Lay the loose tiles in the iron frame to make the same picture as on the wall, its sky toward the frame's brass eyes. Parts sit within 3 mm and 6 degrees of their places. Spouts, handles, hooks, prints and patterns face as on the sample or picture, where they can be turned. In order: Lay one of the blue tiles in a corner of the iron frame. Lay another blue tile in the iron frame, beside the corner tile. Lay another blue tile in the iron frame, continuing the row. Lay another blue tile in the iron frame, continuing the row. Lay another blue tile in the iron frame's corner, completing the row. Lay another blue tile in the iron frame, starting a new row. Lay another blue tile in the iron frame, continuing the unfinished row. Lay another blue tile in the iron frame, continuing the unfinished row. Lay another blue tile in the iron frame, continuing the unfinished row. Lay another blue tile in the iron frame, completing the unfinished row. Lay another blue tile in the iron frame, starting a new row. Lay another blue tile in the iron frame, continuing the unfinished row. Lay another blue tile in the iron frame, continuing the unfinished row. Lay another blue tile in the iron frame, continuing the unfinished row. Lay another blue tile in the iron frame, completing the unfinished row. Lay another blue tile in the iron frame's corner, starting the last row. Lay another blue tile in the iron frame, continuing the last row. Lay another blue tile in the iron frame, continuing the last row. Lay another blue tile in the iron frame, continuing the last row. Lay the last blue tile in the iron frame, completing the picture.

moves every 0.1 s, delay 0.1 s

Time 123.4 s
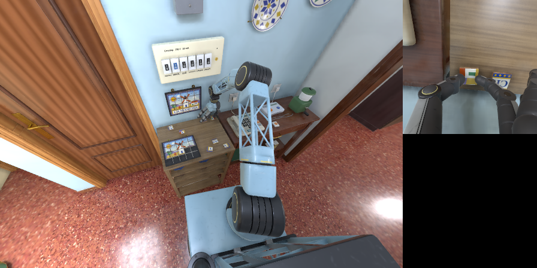C551 R524714472499600503407500462021t500477676i530624657m500522679r470624657e552573383

Ri500493506r500492506
R500502500i500492506r500492506
Ri500492506r500492506
R500501500i500492506r500492505
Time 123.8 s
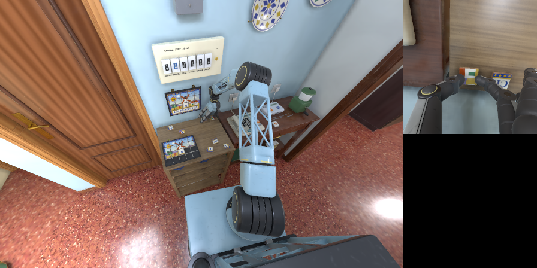C551 R524714472499600503407500462021t500477676i530615665m500521679r470616664e552573383

R500500499i500492505r500492505
R500496499i500492505r500492505
R500491499500499500500r500493504
R497482494500497500500i500494503r500494504
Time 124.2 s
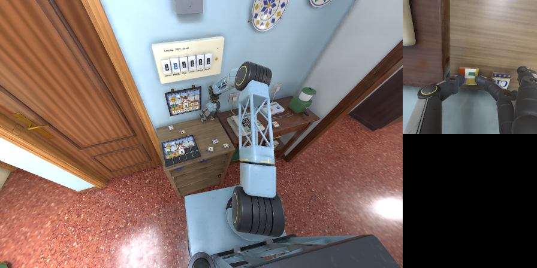C551 R524713471499600503407500462021t500477676i530606671m500521679r470606670e552572382

R492476486500493500500i500495503r500494504
R485476474500488500500i500495502r500494503
R479480463500482500500i500496502r500493504
R472487452500477500500
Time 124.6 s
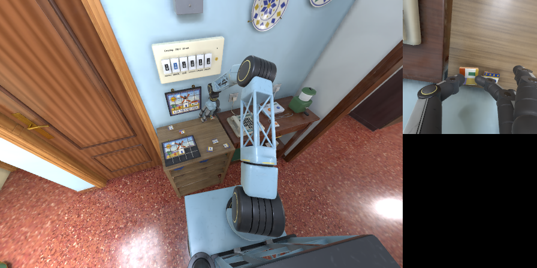C551 R519704462498600503414500448021t500477676i530599675m500521679r470598674e553562376

R468491446500473500500i500496502r500496502
R466496442499472500500
R466499442499472500500
R466500442499471500500
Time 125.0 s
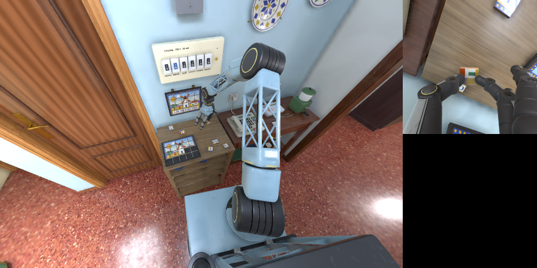C551 R508702443498600503436501423021t500477676i530596676m500521679r470594676e551550369

R466500442499471500500
R466499442499472500500
R467500442499472500500
R467500443499472500500
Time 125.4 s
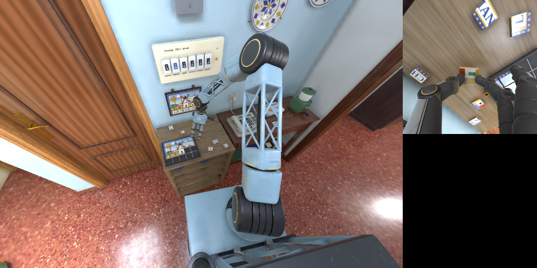C551 R494702420497600502471501404021t500477676i530595676m500521679r470594676e546543364

R467501443499472500500
R467502444499472500500
R468503446499474500500
R474507456499478500500
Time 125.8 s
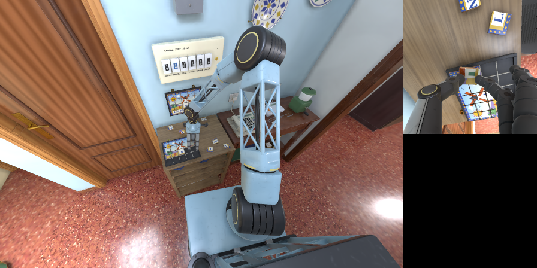C551 R480702397497600500510501401021t500477676i530595676m500521679r470594676e539539361

R481509467499484500500
R488511480499490501500
R493510489499495501500
R498506496500498500500
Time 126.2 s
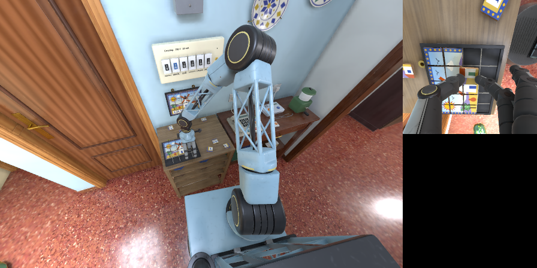C551 R473706385497600499530500405021t500477676i530595676m500521679r470594676e534541361

R500503499
R500501499500500500500
hold
hold
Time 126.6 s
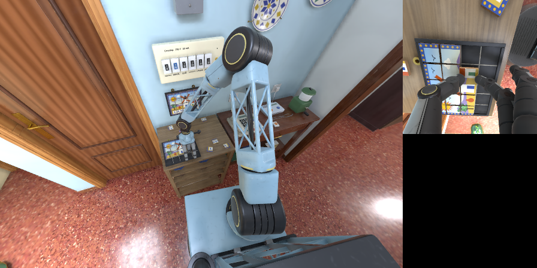C551 R473707384497600499531500405021t500477676i530595676m500521679r470594676e533541362

hold
hold
R500505499
R500509498
R500511498
